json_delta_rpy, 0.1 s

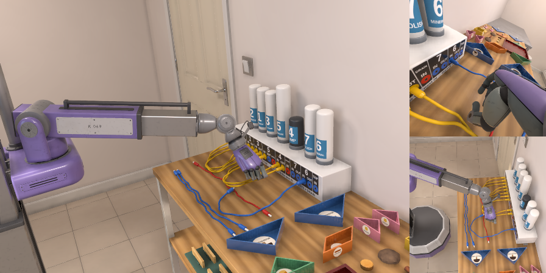R 707 -353 63, 27 13 -95, 2 -99 -13, 6, tips 18 30 104, 18 66 105, 7 36 87, -9 32 78, -18 32 70. Base. Camera 30 -1441 767, 38 85 -38, 89 -44 -11

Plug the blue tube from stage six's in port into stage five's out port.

{"arm": {"position": {"x": -5.0, "y": 2.6, "z": 0.1}, "rotation": {"roll": 0.0, "pitch": 0.1, "yaw": 1.0}, "grip": 0.07}}
